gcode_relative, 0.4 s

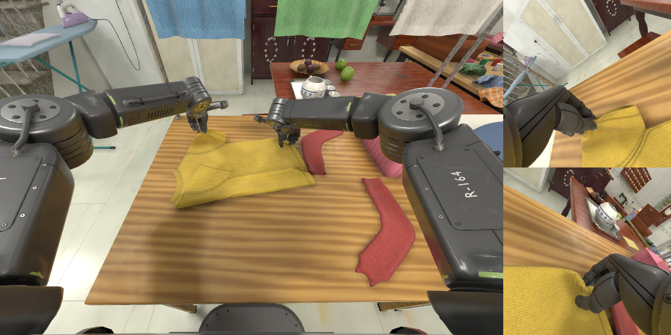R 669 -121 793, 0 0 -100, 84 -55 0, 18, tips 12 22 104, 17 52 106, 4 54 105, -11 51 103, -24 53 92. L 687 174 840, -1 0 -100, -93 -38 1, 0, tips 13 -34 106, 18 -44 106, 4 -40 106, -10 -38 102, -23 -40 92. Base. Head 0 48. Camera 133 1 1250, 67 0 -75, 0 -100 0

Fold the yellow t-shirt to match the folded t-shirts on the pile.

T1 G91 G1 X-0.6 Y1.0 Z-0.1 A0.0 B0.0 C0.0 S3.9
T1 M100 (thumb) 0.3 5.5 -0.3
T1 M100 (index) 0.0 -8.0 -0.2
T1 M100 (middle) 0.0 -6.0 0.1
T1 M100 (ring) 0.0 -6.9 -0.4
T1 M100 (little) 0.4 -6.3 0.1
T2 G91 G1 X0.0 Y0.0 Z0.0 A0.0 B0.0 C0.0 S0.3
